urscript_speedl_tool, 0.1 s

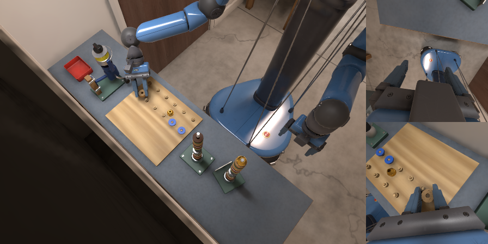R -213 841 496, 6 80 -60, -100 0 -9, 30. L 349 767 248, 0 100 0, -72 0 70, 94. Base. Camera 892, -4 92 39, 100 5 0

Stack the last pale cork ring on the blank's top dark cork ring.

speedl(in_tool([0.181, -0.079, -0.036, 0.00, 0.00, 0.00]), a=5) # right
rq_move(187) # right
speedl(in_tool([0.000, 0.000, 0.000, 0.00, 0.00, 0.00]), a=5) # left
rq_move(0) # left
set_base([0.000, 0.000, 0.00])
